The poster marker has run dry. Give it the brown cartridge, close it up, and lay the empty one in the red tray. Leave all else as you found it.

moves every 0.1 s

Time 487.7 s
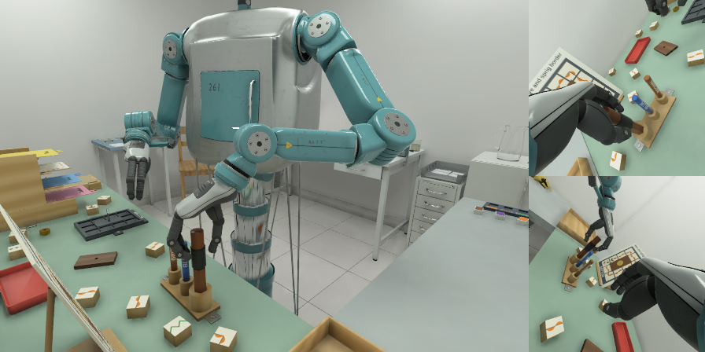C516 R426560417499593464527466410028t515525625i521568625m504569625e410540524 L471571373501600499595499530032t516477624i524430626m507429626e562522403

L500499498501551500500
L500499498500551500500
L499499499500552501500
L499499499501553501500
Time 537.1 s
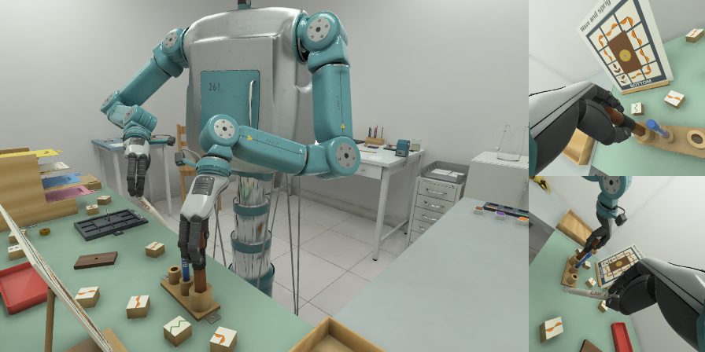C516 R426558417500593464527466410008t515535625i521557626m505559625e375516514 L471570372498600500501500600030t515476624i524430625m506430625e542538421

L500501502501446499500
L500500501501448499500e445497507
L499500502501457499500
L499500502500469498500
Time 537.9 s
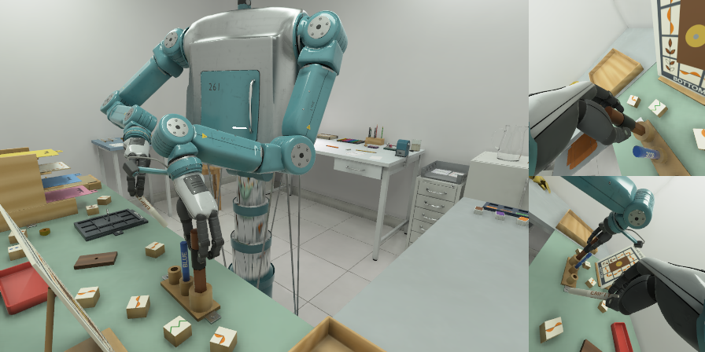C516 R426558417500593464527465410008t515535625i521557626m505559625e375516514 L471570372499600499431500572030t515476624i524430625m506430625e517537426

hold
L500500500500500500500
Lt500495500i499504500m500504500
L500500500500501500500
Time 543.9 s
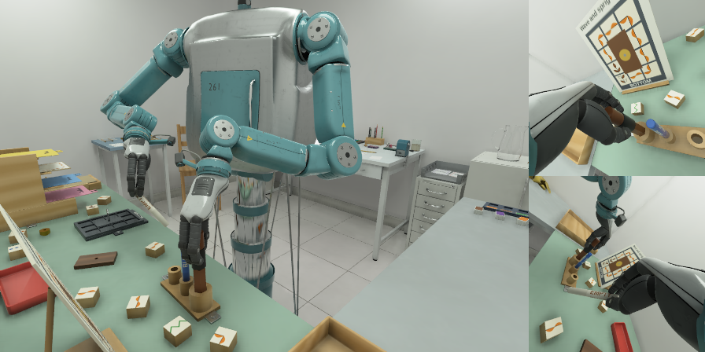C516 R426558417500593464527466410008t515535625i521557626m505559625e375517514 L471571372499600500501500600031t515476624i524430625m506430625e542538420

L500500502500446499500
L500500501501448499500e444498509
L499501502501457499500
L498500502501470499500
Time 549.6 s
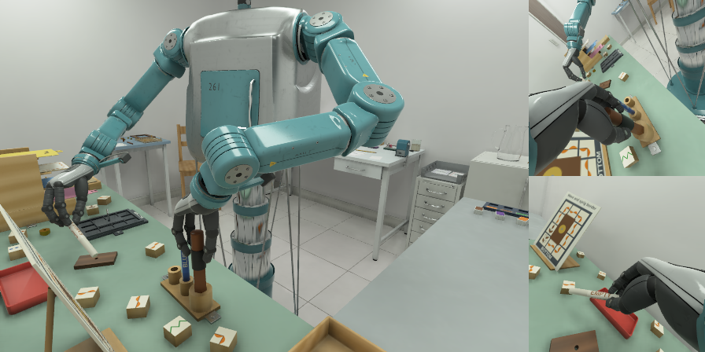C516 R390572403516589458462467414008t515535625i521557625m504559625e379521515 L471571372501600499584499446031t515476624i524430626m506431625e548510388

R470512488500514491500 L500500500500449501500
R468512488500514490500 L499500501501449501500e532515521
R468512488500514490500 L499500502501447501500e520532533
R469512489500514491500 L500500500500446501500e509537538
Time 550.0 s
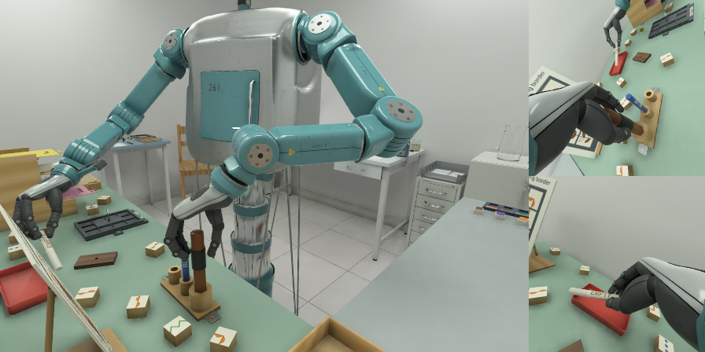C516 R376577398520587455441474424008t515535625i521557625m504559625e382524510 L471571373500600500598500518031t515476624i524430626m507430625e562516397

R472510490499513492500 L501499499500446501500
R479508492499510494500 L500500499500446500500
R486506494500506496500 L500501499500445500500
R492503497500504498500 L500501499500445500500
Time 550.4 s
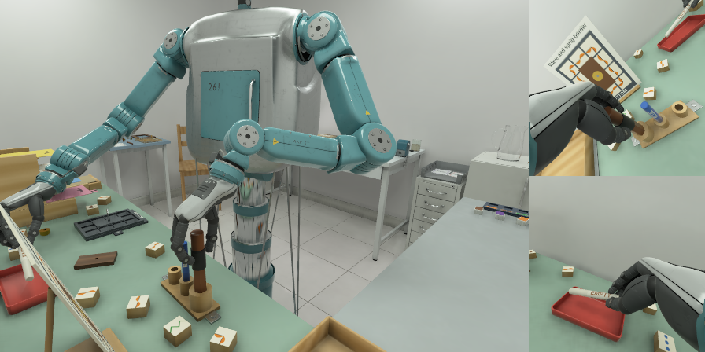C516 R368580395521585451429479432008t515535625i521557625m504559625e383526505 L471571372499600500556500583031t515476624i524430626m507430625e557530411

R497501499500502499500 L500501500500446499500
R499501500 L500501501500446499500
L500501501500446499500e446511517
L500501502501446499500
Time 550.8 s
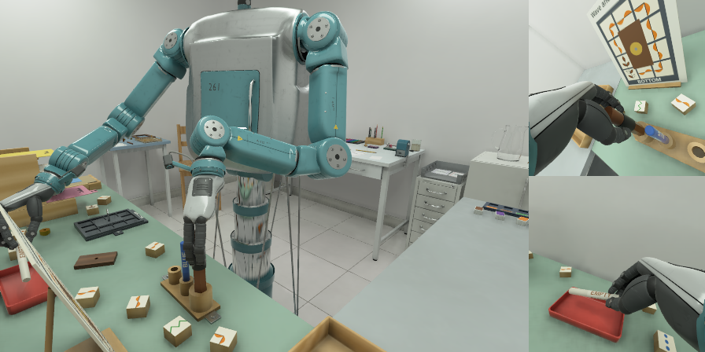C516 R368580395521585451429479433008t515535625i521557625m504559625e384526505 L471571372498600499481500598031t515476624i524430626m507430625e537539422

Rt503511497 L499500501501448499500e444497507
L499500502501457499500
L499500502500470499500
L499500502500484499500
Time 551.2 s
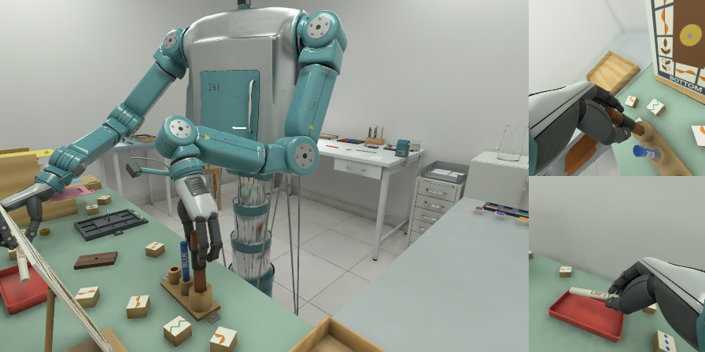C516 R368580395521585451429479433008t515535625i521557626m504559625e384526505 L471571372499600499432500574031t515476624i524430626m507430625e519537425

hold
L500500500501499499500
hold
hold
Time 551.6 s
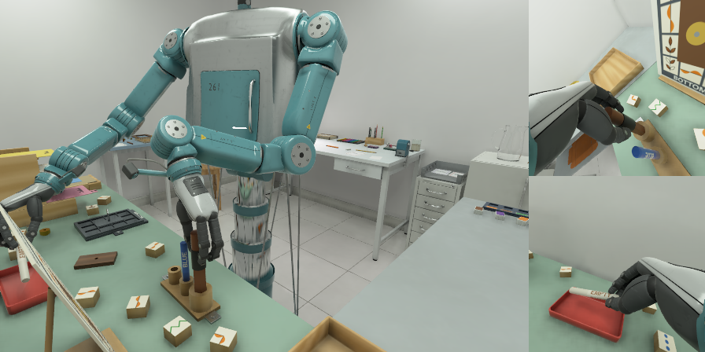C516 R368580395521585451429479433008t515535625i521557626m504559625e384526505 L471571372500600500430500572031t515476624i524430626m507430625e517537425

L500500501500501500500t500495500i500506500m500505500
L500500501500502500500
L500501500500503500500t500495500i500506500m500505500
L500500500500503500500t500495500i500506500m500505500
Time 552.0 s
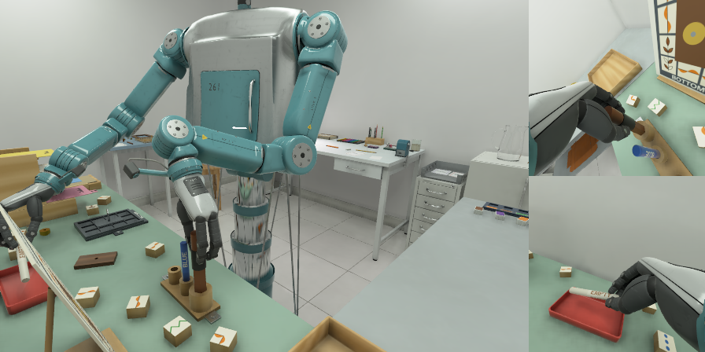C516 R368580395521585451429479433008t515535625i521557626m504559625e384526505 L471571372500600500433500574022t515473625i524435626m507435625e517537425

L500500500500502500500t500501500i499501500m500505500
L500500500500503500500m500505500
L500500500500510500500t501492498i499506498m500502499
L500500500500519500500t502480495i499510497m499505497
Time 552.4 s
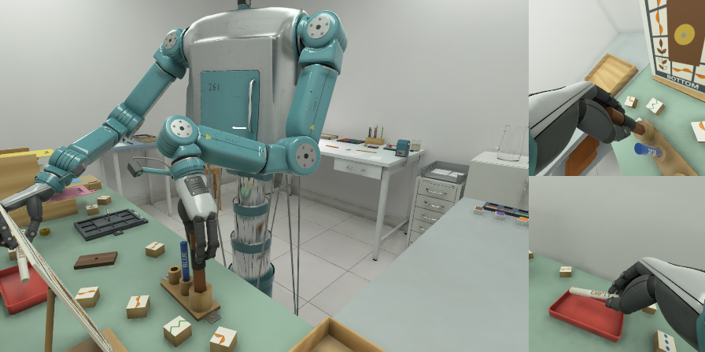C516 R368580395521585451429479433008t515535625i521557626m504559625e384526505 L471571372500600500441500581021t515473625i524437626m507438626e519538425

L500501499500533500500t502475492i499512496m499507496e535504493
L499501499500544500500t502478493i498513496
L500500500500549500500t503477493i497514496m500508497
L500500500500550501500t504475491i497515495m500510496e553492483
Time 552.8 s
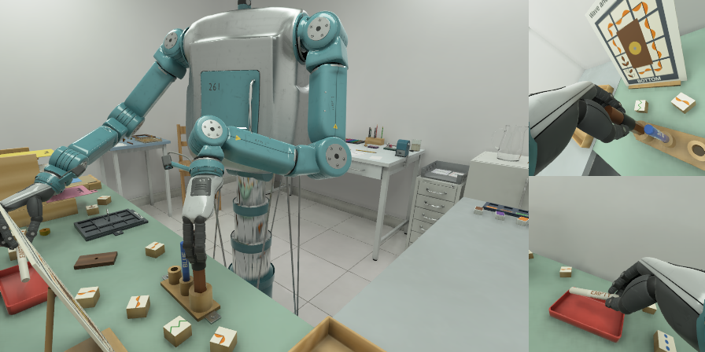C516 R368580395521585451429479433008t515535625i521557626m504559625e384526505 L471571372500600500501500600018t514470624i524437626m506438625e537538421

L499500500500551501500t504473490i497517494m500511495
L499500500500551500500t504472489i497518494
L499500501500550500500
L500500501501550500500
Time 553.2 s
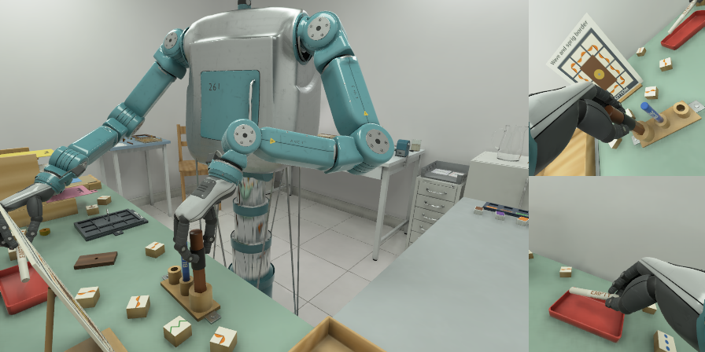C516 R368580395521585451429479433008t515535625i521557626m504559625e384526505 L471571372500600499568500573017t514470624i524437626m507438625e556531411

R500500500 L500501500501550500500
L500501499501548500500
L501500499501539501500
L501500500500528501500
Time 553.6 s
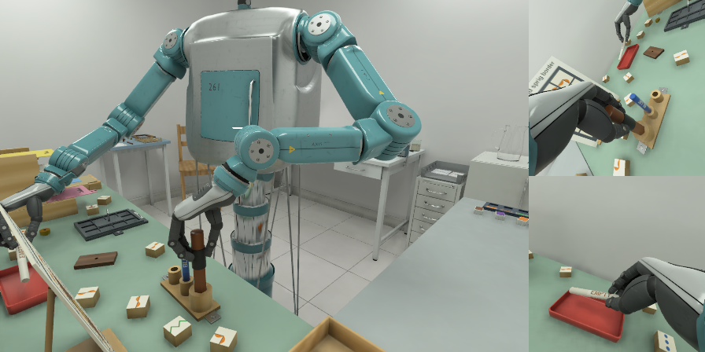C516 R368580395521585451429479433008t515535625i521557626m504559625e384526505 L471571372499600500598501519018t516470624i524436626m507438625e563519399

L500500501500515500500
hold
Rt501511497
hold
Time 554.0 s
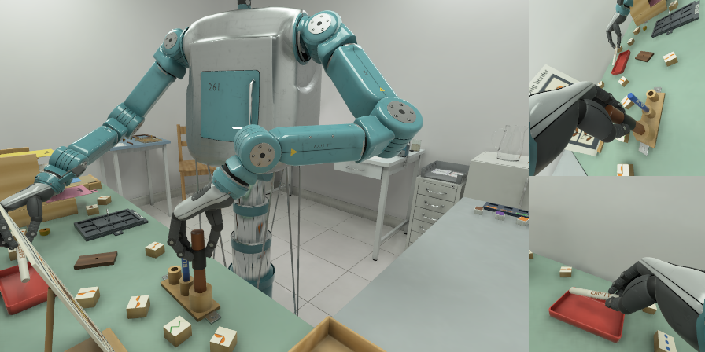C516 R368580395521585451429479433008t515535625i521557625m504559625e384526505 L471571372499600500599501511018t516470624i524436626m507439625e562517398

L500500501500501500500
hold
hold
hold
L500500501500514499500
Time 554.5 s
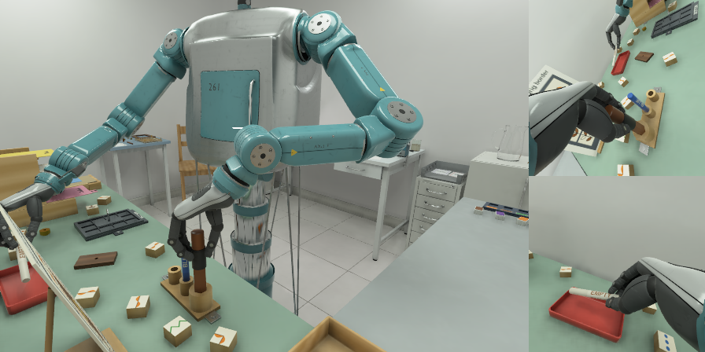C516 R368580395521585451429479433008t515535625i521557625m504559625e384526505 L471571372499600499599501510018t516470624i524436626m507439625e562517398

L500500502500529499500
L500500501500536499500t500473489i497520492
L500500501500534500500
L500500502500522500500
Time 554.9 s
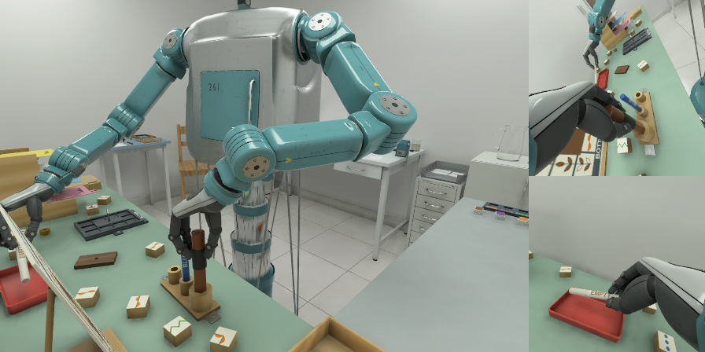C516 R368580395521585451429479433008t515535625i521557625m504559625e384526505 L471571372499600499594500466017t519470624i524436626m506439625e556514393

hold
Lt496472489i497519493m500509496
Rm500498500
hold
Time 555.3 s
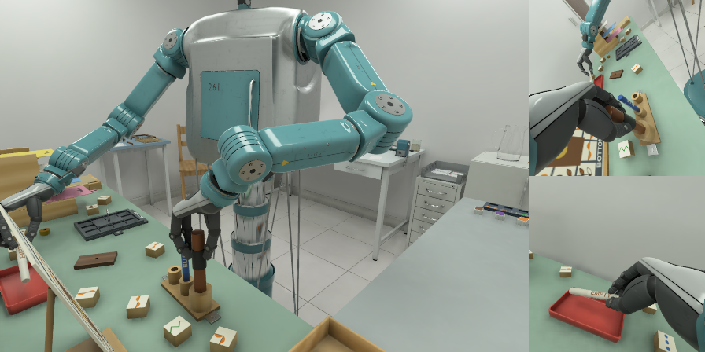C516 R368580395521585451429479433008t515535625i521557625m504559625e384526505 L471571372499600499592501460017t519470624i525437626m506440624e554514392

L501500503501512499500t495472489
L501500503500530499500
L501500503500533499500
L501500503500519499500t493472489
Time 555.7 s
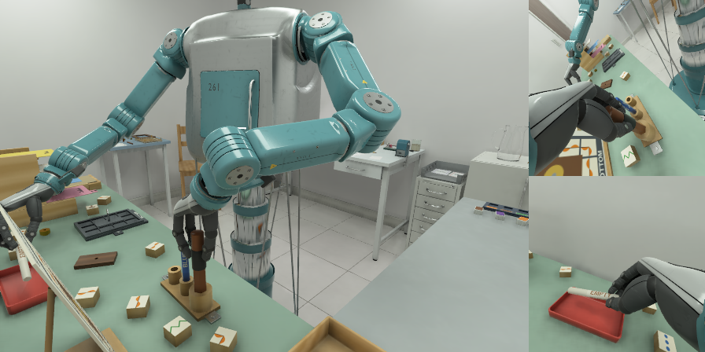C516 R368580395521585451429479433008t515535625i521557625m504559625e384526505 L470571372499600499576500435017t522470624i525437626m506440625e547513389

Rt503512497 L502500503501507499500
Lt488472489m500507497
hold
Lt495480493i497514495m500505497
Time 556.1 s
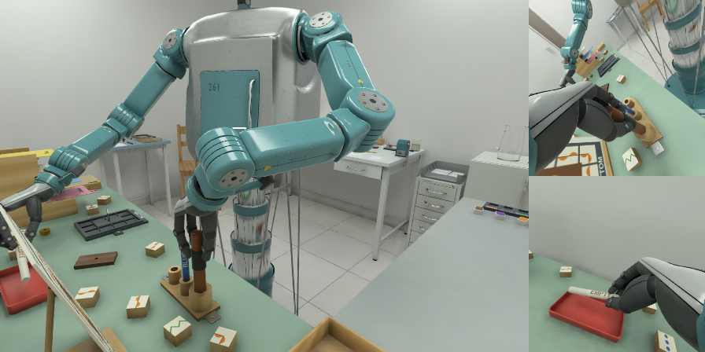C516 R368580395521585451429479433008t515535625i521557626m504559625e384526505 L470571372499600500573501431016t523470624i525437626m505441625e545512389

R500506501500499500500 L502500503500501499500t496493498i499505499m501502499
R500513500 L502500503500500499500t500501500i500499500m501499500
R501519500500498500500 L502500503500499499500t500502500i500499500m501498500
R501521500500498500500 L502500503500498499500t499502500i500498500m500497500
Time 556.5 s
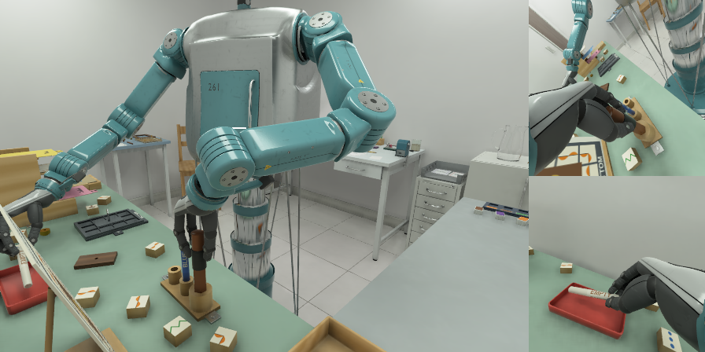C516 R368585395522585452430480432008t515535625i521557626m504559626e385526503 L470571372499600500574500432020t524472624i525435626m505440624e546512389

R500520500 L502500502500498500500t499502500i500498500m500497500
R498518500 L501500501500498500500t498505500i500494500m500493500
R497517500 L500497500t495506500i499494499m501490500
R496515500 L500494499t494503500i499496499m501492500
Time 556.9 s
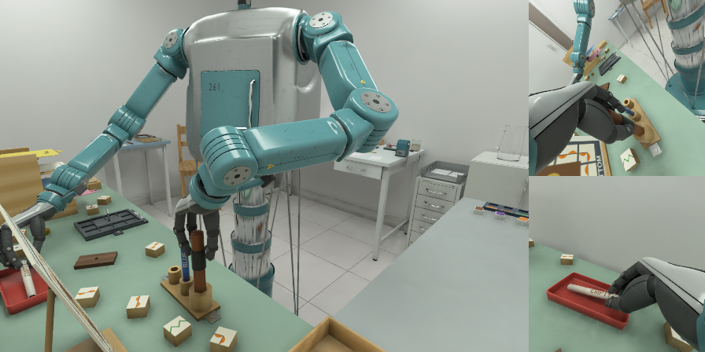C516 R367593395523585452430480431008t515535625i521557626m504559626e387528499 L471571373500600500575500434030t522477624i525430626m506432625e547513389

R496512500 L500488499t494501500m501497501
R498509500 L500482500
R499505500 L500476500t498499500
Rt501511496m500496498 L500473500
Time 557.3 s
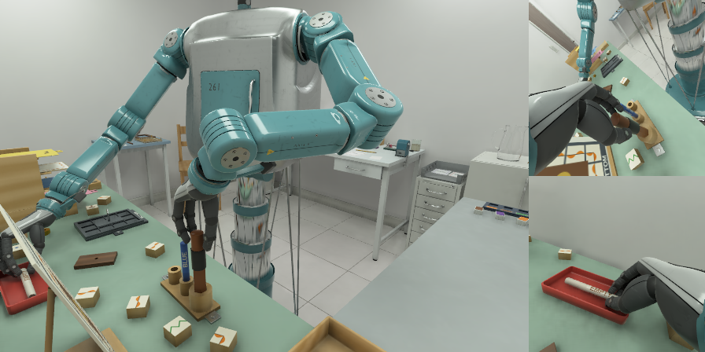C516 R366597395523585452430480431008t516535625i521557626m504559626e388528496 L471564373500600500575500434034t516478624i524429625m507429626e548510388

L500477500
L501484500
L500491500
L500495500
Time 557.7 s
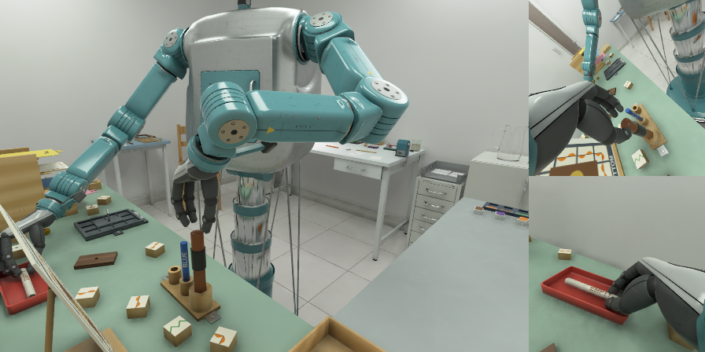C516 R366597395523585452430480431008t516535625i521557625m504559626e388528496 L471556373500600500575500434033t516477624i524429625m507429626e549508387

hold
hold
hold
Rt500506498i499496498m500498499 L506498499498500501500
R500499500t501500500i500499500m500500501 L514495497496500501500
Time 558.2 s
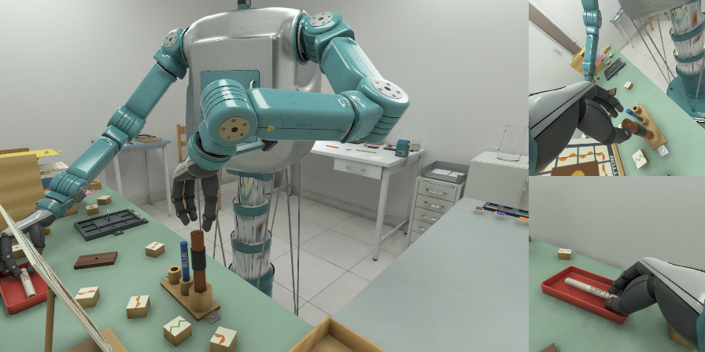C516 R366597395523585452430480431008t515534625i521557625m504559625e388528496 L472555372499600499575500434033t516477624i524429625m507429626e551508387

Rt500499500i500501500m500501500 L526491495493501502500
R500498500t500499500i500502500m500502500 L534487494490502504500
R500495500t500498500i500502500m500503500 L540486493488502505500e547482509
R500489500t500498500i500503500m500503500 L543485492488502505500
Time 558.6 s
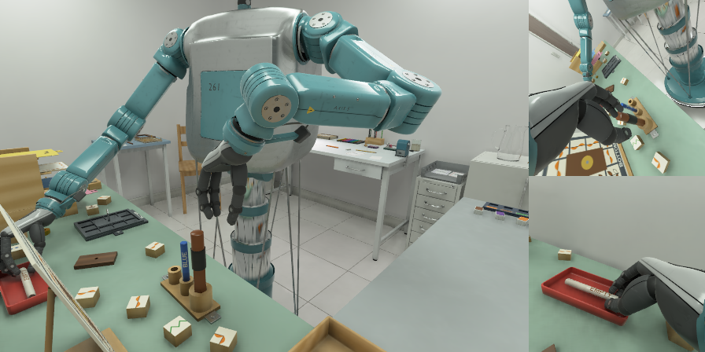C516 R366596395523585452430480431013t516532625i521559625m504561626e388528497 L485550369494599485574494433033t516477624i524429625m507429626e566503389

R501480502t500493500i500509500m500508500 L542485493489502504500
R502471504t500490500i500512500m500510500 L538486493489502504500
R505464510t500492499m500508499 L528490495492501503500
R510463517500499500500i500505500e486491532 L518494497495501502500
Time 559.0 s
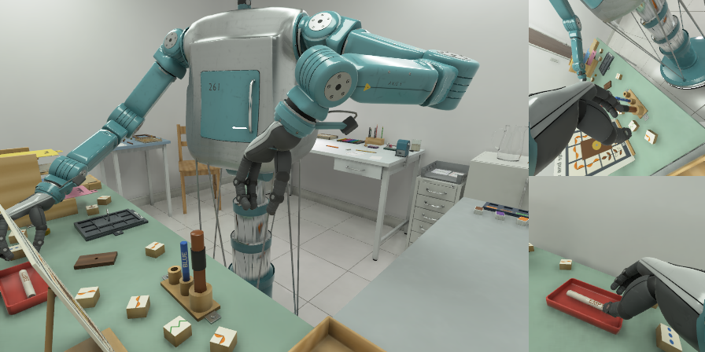C516 R367585397523585452430480431031t515524625i521570626m504571626e384526505 L500544366487595470573489433033t516477624i524429625m507429626e583493395

R513464522e487489534 L509497498
R513466524 L504498499499500500500
R511474519
R508483512
